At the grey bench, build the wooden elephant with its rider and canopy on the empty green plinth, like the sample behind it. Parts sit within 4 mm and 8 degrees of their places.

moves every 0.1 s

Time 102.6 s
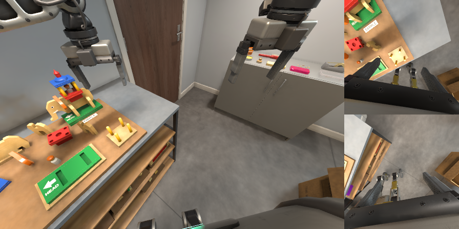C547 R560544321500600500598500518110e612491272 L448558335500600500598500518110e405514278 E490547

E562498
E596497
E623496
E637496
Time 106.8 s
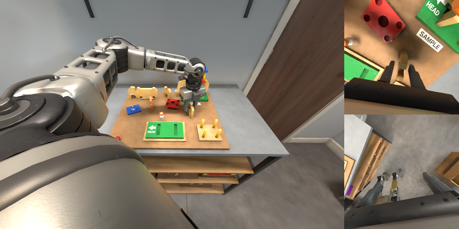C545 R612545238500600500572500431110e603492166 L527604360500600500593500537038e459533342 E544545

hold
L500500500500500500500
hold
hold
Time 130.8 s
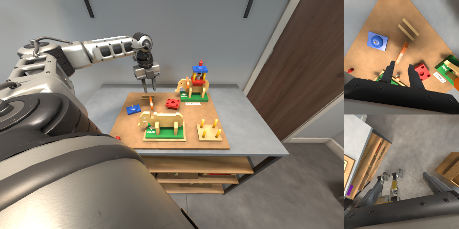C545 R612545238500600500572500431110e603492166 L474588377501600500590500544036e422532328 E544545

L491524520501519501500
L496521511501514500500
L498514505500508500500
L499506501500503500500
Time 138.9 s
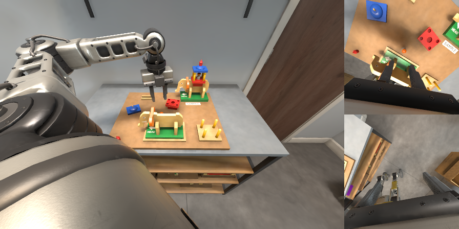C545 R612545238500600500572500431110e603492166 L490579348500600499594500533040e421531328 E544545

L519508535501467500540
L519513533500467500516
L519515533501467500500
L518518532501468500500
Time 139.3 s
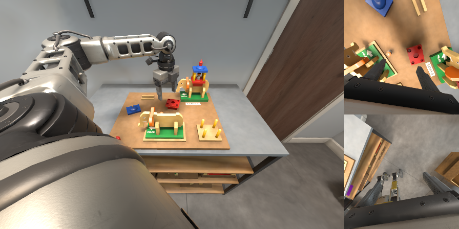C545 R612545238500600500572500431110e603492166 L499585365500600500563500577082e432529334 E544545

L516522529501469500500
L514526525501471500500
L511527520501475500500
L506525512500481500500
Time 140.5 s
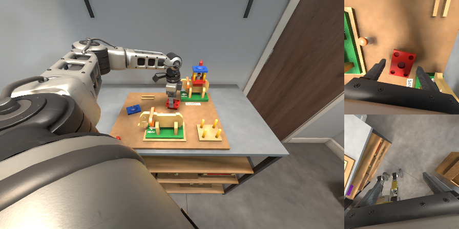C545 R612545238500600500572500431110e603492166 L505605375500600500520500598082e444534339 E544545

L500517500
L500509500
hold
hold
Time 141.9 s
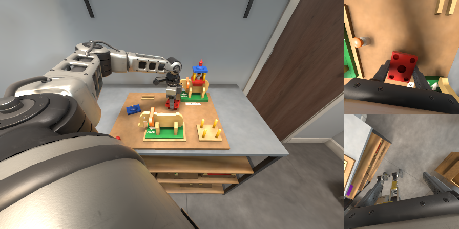C545 R612545238500600500572500431110e603492166 L505609375500600500520500598057e445535339 E544545

L500487498
L499473495500499500500
L498461486500497500500
L497458476499496500500
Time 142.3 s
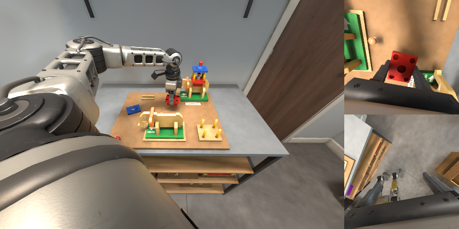C545 R612545238500600500572500431110e603492166 L504599373500600501518499598057e441533338 E544545

L495458469499496500500
L494461465500495501500
L494465461500495501500
L494468458499495500500
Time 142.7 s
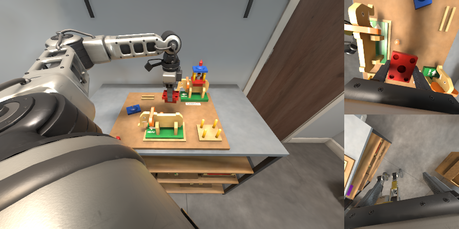C545 R612545238500600500572500431110e603492166 L502581356500600501510499599057e434529335 E544545

L493471456499495500500
L493476454499495500500
L493486454499495500500
L493496458499496500500
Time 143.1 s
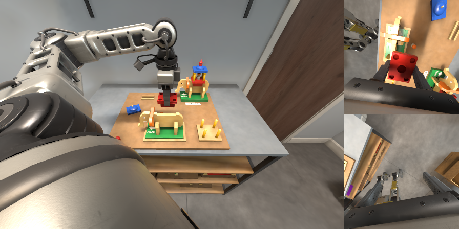C545 R612545238500600500572500431110e603492166 L499573337500600501503499600057e428528332 E544545

L495507471499497500500
L498514485
L500512494
L500505498
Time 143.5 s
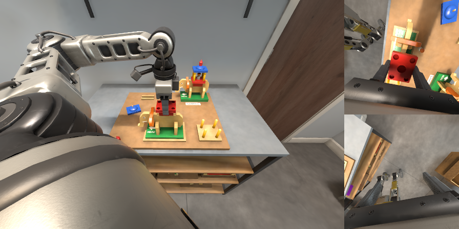C545 R612545238500600500572500431110e603492166 L498577331500600500501500600057e426529331 E544545

hold
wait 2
L500502500500499501500
L500504500
L500506500
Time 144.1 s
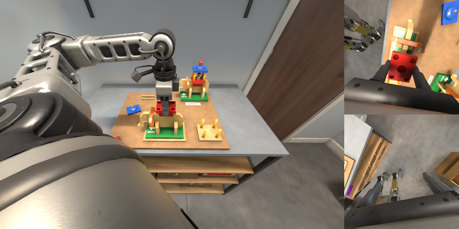C545 R612545238500600500572500431110e603492166 L498578331500600500500500600057e426529331 E544545

L500506500
L500506500
L500505500
L500505500
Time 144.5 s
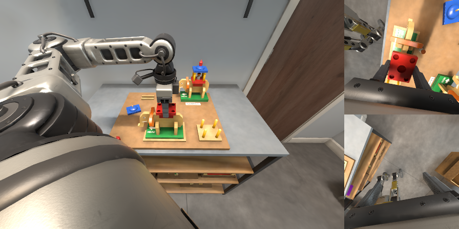C545 R612545238500600500572500431110e603492166 L498580331500600500500500600057e426530331 E544545

L500506500
L500506500
L500506500
L500505500
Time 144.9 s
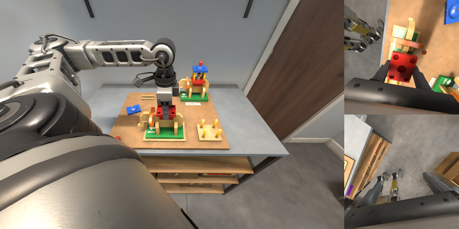C545 R612545238500600500572500431110e603492166 L498582331499600500500500600057e426531331 E544545

L500505500
L500506500
L500506500
L500505500
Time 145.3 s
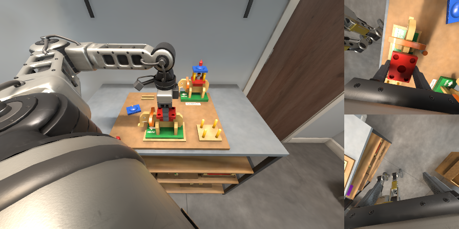C545 R612545238500600500572500431110e603492166 L498585331499600500500500600057e426531331 E544545

L500503500e500497499
L500502500
hold
L500501500500500500500
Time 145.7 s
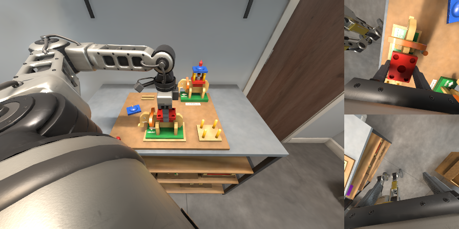C545 R612545238500600500572500431110e603492166 L498586331500600500500500600057e426531331 E544545

hold
L500500500
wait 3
L500500500500500500515
hold
hold
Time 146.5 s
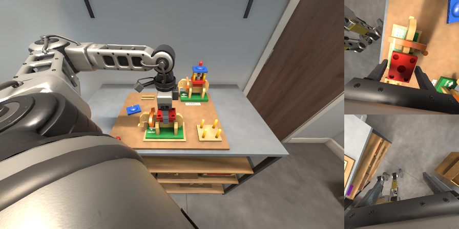C545 R612545238500600500572500431110e603492166 L498586331500600500500500600072e426531331 E544545

hold
L500499500
L500489500
L500475500
L500462503500503498500
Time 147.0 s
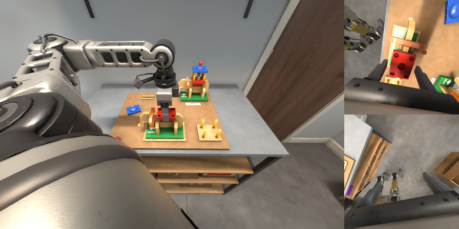C545 R612545238500600500572500431110e603492166 L498581331500600500500500600072e426530331 E544545

L499454507500506496500
L495452516500511493500
L492455524499515491468
L489469532498517490500
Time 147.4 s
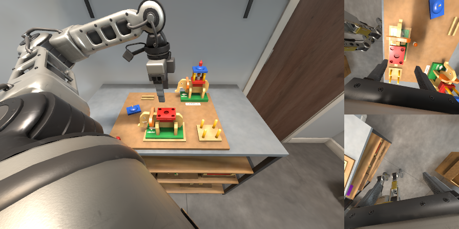C545 R612545238500600500572500431110e603492166 L496562337509600499515499599072e422528329 E544545

L487488538497519490500
L488515533496520490500
L492537523496520489500
L495550513495519489500
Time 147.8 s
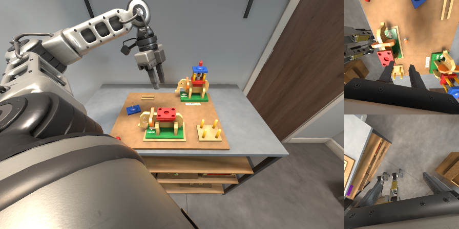C545 R612545238500600500572500431110e603492166 L492563349521597490539501592040e417531324 E544545

L498554506495519490500
L499553502495518491500
L500550501495517492500
L500542500496513494500
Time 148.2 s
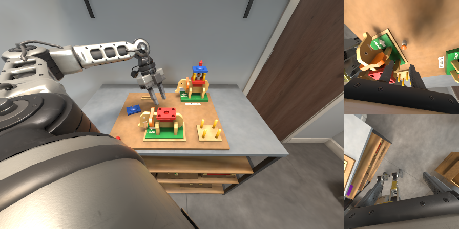C545 R612545238500600500572500431110e603492166 L491588352531591474564500577040e416533324 E544545

L500533499497509496500
L500519499498505498500
L500507499
hold
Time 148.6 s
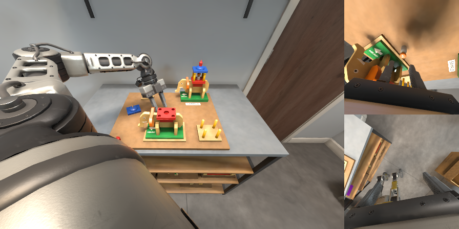C545 R612545238500600500572500431110e603492166 L491597352532589468571500571040e418534325 E544545

hold
L500510500
L500521500
L500526500
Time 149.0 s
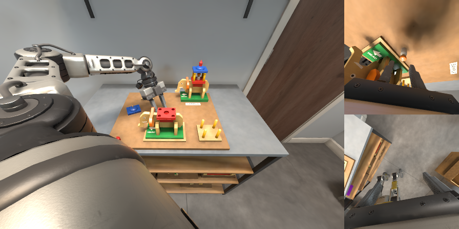C545 R612545238500600500572500431110e603492166 L491601352532589468571500571040e419534326 E544545

L501525500
L501520500
L500513500
L499506500
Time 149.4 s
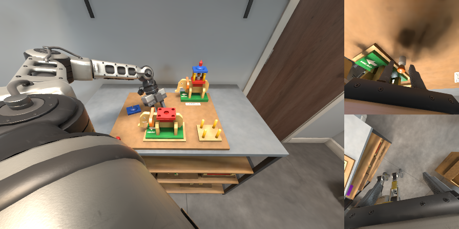C545 R612545238500600500572500431110e603492166 L491610352532589468571500571040e420536327 E544545

L500502500
hold
L500500500500501500460
L500500500
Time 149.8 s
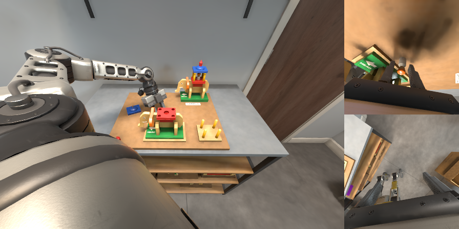C545 R612545238500600500572500431110e603492166 L491610352532589468571500570021e421536327 E544545

L500500500500500500500
hold
L500500500
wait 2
L500486500
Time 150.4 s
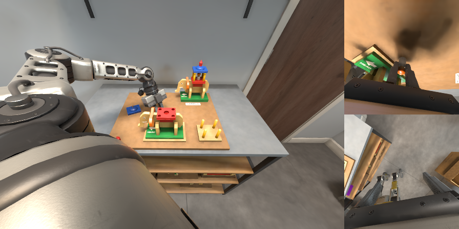C545 R612545238500600500572500431110e603492166 L491610352532589468571500570019e421536327 E544545

L500471500
L500457500
L500451498
L503448494
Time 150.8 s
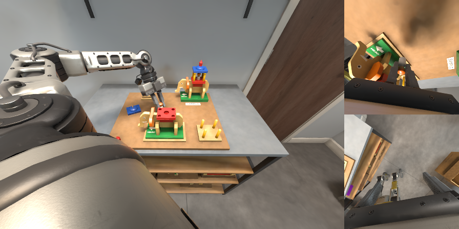C545 R612545238500600500572500431110e603492166 L491591351532589468571500571019e417534325 E544545

L505449488
L508454479
L511461470
L513475463
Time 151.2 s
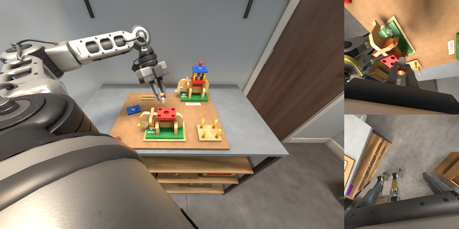C545 R612545238500600500572500431110e603492166 L495573341532589468571500571019e415532323 E544545

L514489462
L511503471
L507511482
L503509492
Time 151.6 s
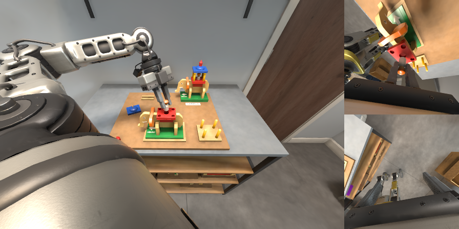C545 R612545238500600500572500431110e603492166 L499574331532589468571500570019e415532322 E544545

hold
hold
L499501501
L499503500
L500504500
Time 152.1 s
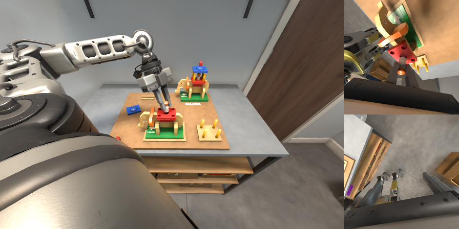C545 R612545238500600500572500431110e603492166 L499575330532589468571500570019e414532322 E544545

L500505500
L500506500
L500506500
L500506500
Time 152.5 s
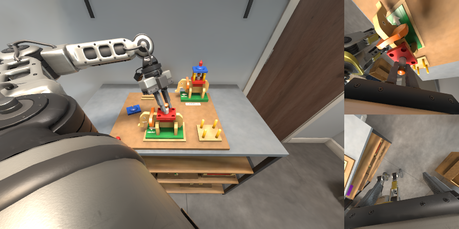C545 R612545238500600500572500431110e603492166 L499577330532589468571500570019e414532322 E544545

L500506500
L500505500
L500504500
L500503500
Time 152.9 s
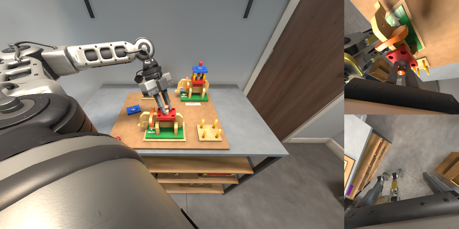C545 R612545238500600500572500431110e603492166 L499580330532589468571500570019e414533322 E544545

hold
hold
L500501500500500500517
hold
hold
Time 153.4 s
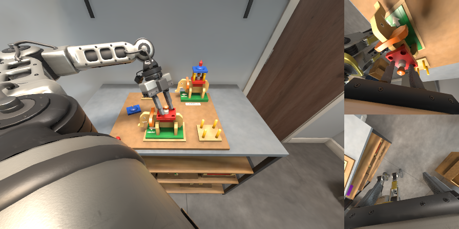C545 R612545238500600500572500431110e603492166 L499580330532589468571500570036e414533322 E544545

hold
L500494500
L500482501
L505471501501500501500
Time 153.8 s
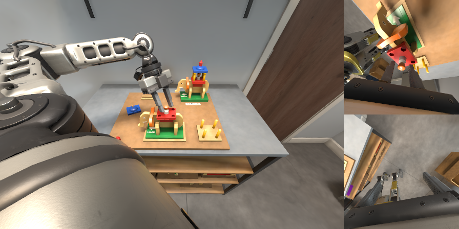C545 R612545238500600500572500431110e603492166 L499575330532589468571500570036e414532322 E544545

L515467502504500503500
L527476503506500506500
L538496505508500508500e543492529
L543514506509500509500e549492529
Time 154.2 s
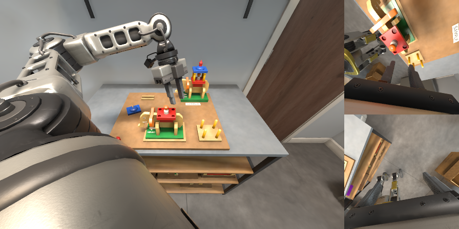C545 R612546238500600500572500431110e603492166 L511569332523594477571500570036e426531331 E544545

L544524506510500509500e551493525
L542528505510500509492e554498521
L540530506510500509500
L537532505509500509500
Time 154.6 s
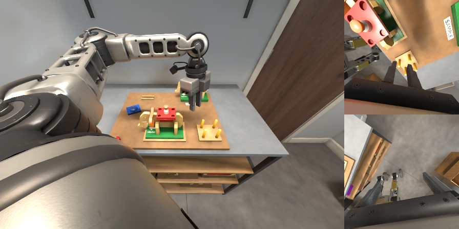C545 R612545238500600500572500431110e603492166 L529580334509599490571500570028e449529340 E544545

L533533505508500508500
L526530504507500506500
L516525502505500505500
L508517501504500503500
